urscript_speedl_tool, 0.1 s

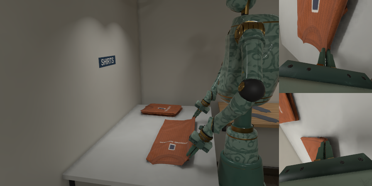R 414 571 1675, -55 82 16, 79 58 -23, 4. L 235 571 1060, -55 82 17, 79 58 -22, 4. Base. Camera 623, -1 21 98, 100 5 0

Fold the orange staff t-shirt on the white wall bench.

speedl(in_tool([0.002, 0.079, -0.009, 0.12, 0.02, -0.01]), a=5) # right
rq_move(253) # right
speedl(in_tool([0.002, 0.079, -0.009, 0.11, 0.02, -0.01]), a=5) # left
rq_move(253) # left
set_base([0.000, 0.000, 0.00])
